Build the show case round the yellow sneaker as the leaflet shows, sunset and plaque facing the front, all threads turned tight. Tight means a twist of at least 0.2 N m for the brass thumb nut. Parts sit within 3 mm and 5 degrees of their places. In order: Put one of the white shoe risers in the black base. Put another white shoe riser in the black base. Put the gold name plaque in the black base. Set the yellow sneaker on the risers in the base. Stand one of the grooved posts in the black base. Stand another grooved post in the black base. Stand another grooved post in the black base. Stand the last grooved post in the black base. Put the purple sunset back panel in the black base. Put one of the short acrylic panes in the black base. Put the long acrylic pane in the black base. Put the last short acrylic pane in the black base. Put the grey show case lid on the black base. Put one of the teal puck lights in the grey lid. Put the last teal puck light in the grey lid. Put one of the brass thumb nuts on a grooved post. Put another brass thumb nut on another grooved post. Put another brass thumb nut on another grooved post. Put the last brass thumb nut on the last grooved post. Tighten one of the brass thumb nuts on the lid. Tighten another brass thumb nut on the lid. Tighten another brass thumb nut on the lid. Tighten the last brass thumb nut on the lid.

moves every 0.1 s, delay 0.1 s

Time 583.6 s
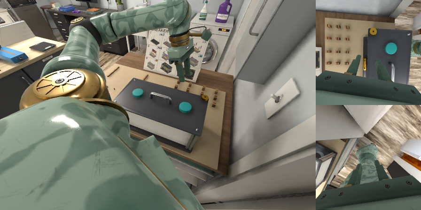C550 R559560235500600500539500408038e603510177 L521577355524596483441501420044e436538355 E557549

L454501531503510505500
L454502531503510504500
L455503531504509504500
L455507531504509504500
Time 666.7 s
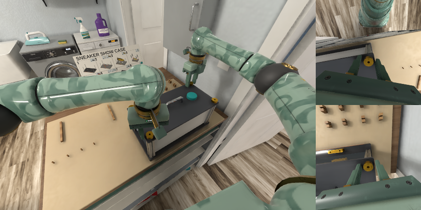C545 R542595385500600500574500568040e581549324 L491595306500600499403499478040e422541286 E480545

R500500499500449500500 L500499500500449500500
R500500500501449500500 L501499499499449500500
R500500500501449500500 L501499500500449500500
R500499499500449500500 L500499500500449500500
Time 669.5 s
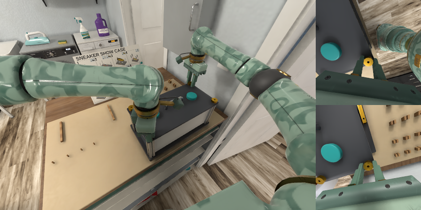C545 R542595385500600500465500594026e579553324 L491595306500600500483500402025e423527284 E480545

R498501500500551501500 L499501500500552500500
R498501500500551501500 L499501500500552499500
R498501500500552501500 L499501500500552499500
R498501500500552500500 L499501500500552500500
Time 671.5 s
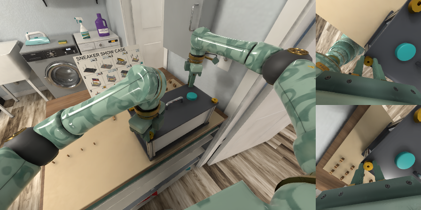C545 R541595385500600500496500400026e581540324 L491595307500600501557499582024e428566283 E480545

hold
R500500500 L500500500500500500500
hold
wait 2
R500500500500500500500 L500500500500500500500
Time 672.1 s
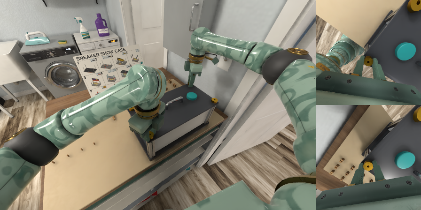C545 R541595385500600500495500400026e581540325 L491595307500600501558499582024e428566283 E480545

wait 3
R500501499500489500514 L500501499500488500516
R501501499500476500500 L500501499500476500500
R501501500500464500500 L500501499500464500500
R501500500500454500500 L500500499500454500500
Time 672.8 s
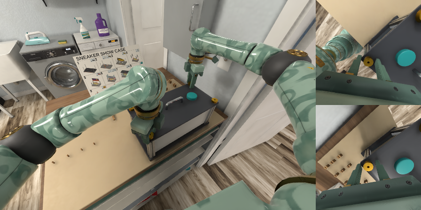C545 R542596385500600500527500404040e582541324 L491595306499600501528500596040e426563283 E480545

R500499499500450500500 L500499499500450500500e494483503
R500499499501449500500 L500499500500450500500
R499499500501449500500 L500499500500449500500
R500500500500449500500 L500499499500449500500
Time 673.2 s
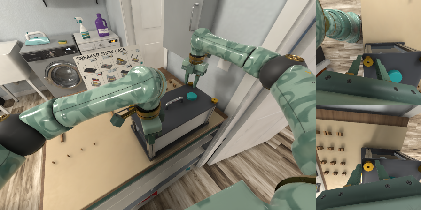C545 R542596385500600501581500442040e582544324 L491596307499600500463500593040e424557284 E480545

R500500500500449500500 L500499499500449500500e496483502
R500500499500449500500 L500500499500449500500
R500499499501449500500 L500500500500449500500
R500499500501449500500 L500499500500450500500
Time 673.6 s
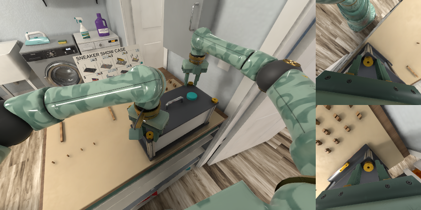C545 R542596385500600500599500514040e581547324 L491595306499600499408499540040e422548285 E480545

R500499500501449499500 L500499499500450500500
R499500500500449499500 L500499499500449500500
R499499500500449500500 L500499499500449500500
R500499499500449500500 L500499500500449500500
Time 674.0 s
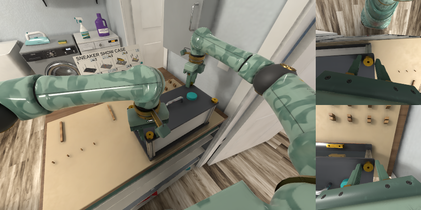C545 R541596385500600500561500579040e581550324 L491595306500600499406499465040e422539285 E480545

R501499499501449500500 L501499500500449500500e502483499
R500500499501449500500 L501499499500450500500
R500500500500449500500 L500500499500450500500
R500500500500448499500 L500500500500450500500
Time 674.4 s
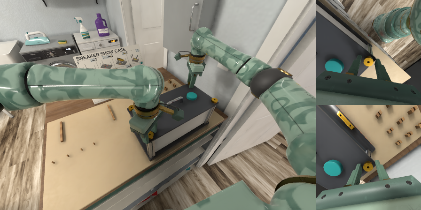C545 R541596385499600500488500599040e580553324 L491595306500600499456500410040e422531285 E480545

R500499499501449499500 L500499500500455500500
R500499499501449500500 L500499499500464500500
R500499499500449500500 L500499499500479499500
R500499500500450500500
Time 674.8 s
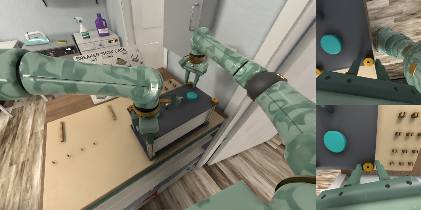C545 R541596385500600500422500563040e578555324 L491595306500600500516500401040e424523284 E480545

R499500500501455500500
R500500500501465500460 L500500500500502500460
R501499499500489500500 L501500499500511500500
R500499499500512500500 L501500499500523500500
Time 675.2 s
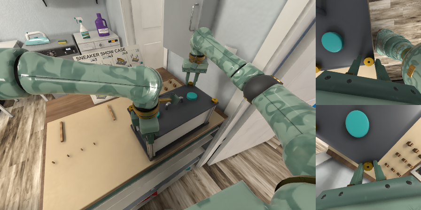C545 R542596385500600500401500511026e577558324 L491595306501600500512500401040e423523284 E480545

R499499499500530500500 L500499499500537500500
R499499499500541500500 L499499499500547500500
R499499499500545500500 L499500500501551500500
R499499499499545501500 L499500500501551500500
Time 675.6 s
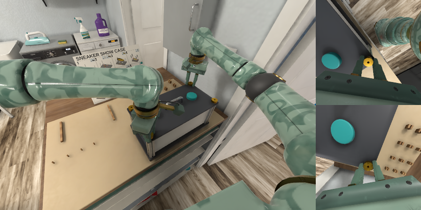C545 R542596385500600500416500554025e578556324 L491595306501600499458499409026e422529285 E480545

R499499499499545501500 L499500500501546500500
R499499500500546500500 L499500501501539500500
R499499500500545500500 L499500501501528500500
R499500500500544500500 L499500501500520500500
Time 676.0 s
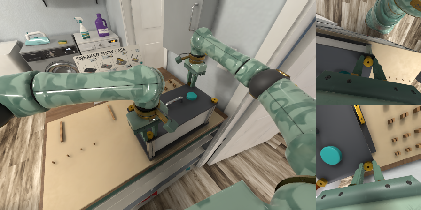C545 R542596385500600500470500595025e579554324 L491595306500600499412499453026e422536286 E480545

R498500500500539500500 L499500501500516500500
R498500500500533500500 L499500501501515500500
R498500500500526501500 L499500501501516500500
R499500500500519501500 L500500501500516500500
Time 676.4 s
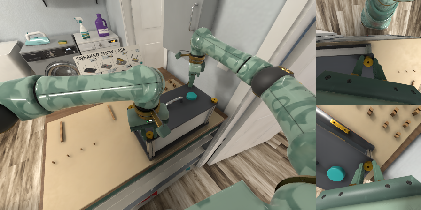C545 R542596385500600500524500597024e580551324 L491595306500600499403499477026e421539286 E480545

R499500500500516500500 L500500501500516500500
R498500500500516500500 L500500501500515500500
R498500501500516501500 L500500501501515500500
R498500501500515501500 L500500501501516499500
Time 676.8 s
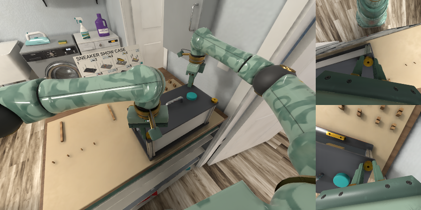C545 R542596385500600500551500586024e580550324 L491595306499600499400499504026e422542286 E480545

R498500501500515500500 L500500501500516499500
R499500501500516500500 L500500501500515500500
R499500501500516501500 L500500501500515500500
R499500501500516501500 L500500501500516500500e502509500
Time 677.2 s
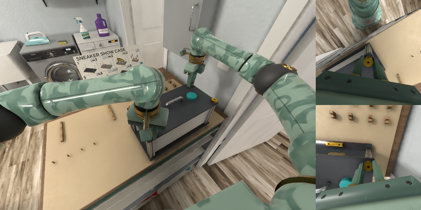C545 R542596385500600500568500573024e581549324 L491595306499600499403499525026e422544286 E480545

R499500501500515501500 L500500501500516500500
R499500501500515500500 L500500501500516500500
R499500501500516500500 L500500501500515500500
R499500501500516501500 L500500501500515500500
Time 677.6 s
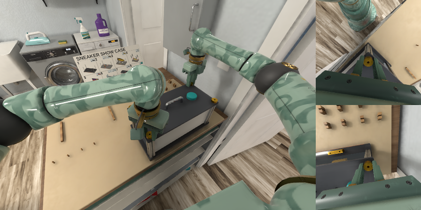C545 R542596385500600500583499555024e581549324 L491595306499600499412499548026e422548286 E480545

R499500501500516501500 L500500500500516499500
R499500501500516501500 L500500500500516499500
R499500501500515501500 L500500500500516500500
R499500501500515501500 L500500500500516500500
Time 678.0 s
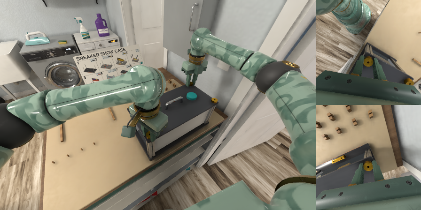C545 R542596385500600501594499533024e581548324 L491595306499600500426499567026e422550285 E480545

R499500501500516501500 L500500500500515500500
R499500501500516501500 L500500500500515500500
R499500501500516501500 L501500500500516500500
R499500501500516501500 L501500500500516500500
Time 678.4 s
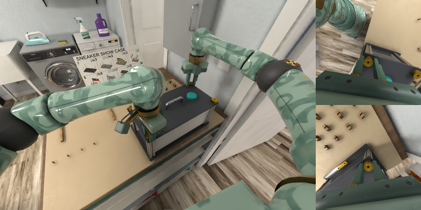C545 R542596385501600500599499510024e581547324 L490595306499600500444499583026e423552285 E480545

R499500501500516501500 L501500500500516500500e502510499
R499500501500516500500 L501500500500515500500
R499500501500512500500 L501500500500512499500
R500500500500497500500 L500500500500498500500
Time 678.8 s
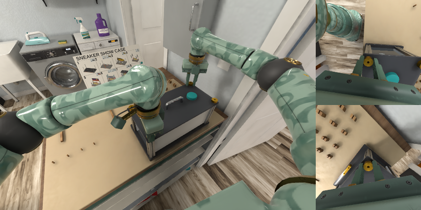C545 R542595385501600500599499488024e581546324 L491595306499600500464499593026e424555285 E480545

hold
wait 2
R500500500500499500500
L499500500500500500500
L499500500500505500500
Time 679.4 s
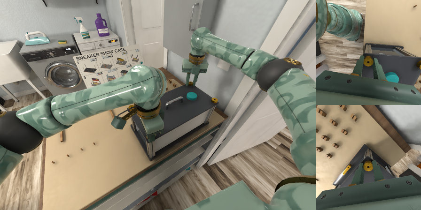C545 R542595385501600500600499492024e581546324 L491595306499600500460500592026e424555285 E480545

L499500500500512500500
L499500500500516500500
L500500500500515500500
L500500500500511500500
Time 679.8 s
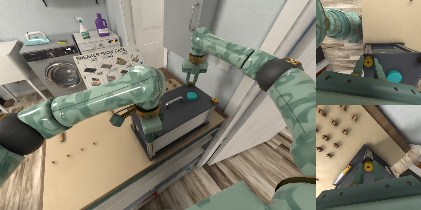C545 R542595385501600500600500492024e581546324 L491595306499600500474500597026e424557285 E480545

L500500500500507500500
L500500500500505500500
L500500500500505500500
L500500500500505500500
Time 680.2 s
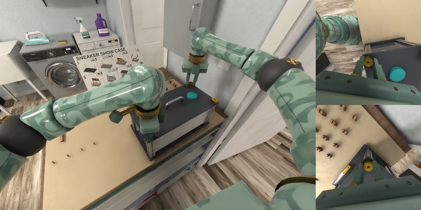C545 R542595385500600500600500492024e581546324 L491595307499600500487500599025e424558284 E480545

L500500500500505500500
L500500500500509500500
L500500500500513500500
L500500500500515500500
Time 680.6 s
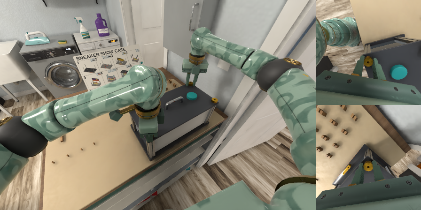C545 R542595385500600500600500492024e581546324 L491595307499600500496500600024e425559284 E480545

L500500499500515500500
L500500499500512500500
L500500500500499500500
hold
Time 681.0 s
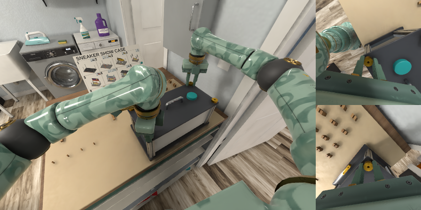C545 R542595385500600500600500492024e581546324 L491595307499600500516500599024e425561284 E480545

hold
L500500500500499500500
hold
L500500500500499500516
L500500500500492500500
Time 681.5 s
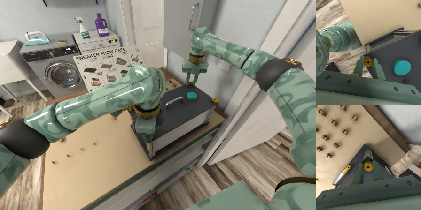C545 R542595385500600500600500492024e581546324 L491595307499600500512500599024e425560284 E480545

L500500500500482500500
L500499499500471500500
L500499499500460500500
L500499500500458500500
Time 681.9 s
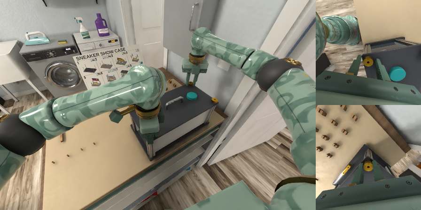C545 R542595385500600500600500492024e581546324 L491595306499600500479500598040e424557285 E480545

L500499500500464500460e497489501
L500500500500481500500
L500500500500502500500
L500500500500514500500
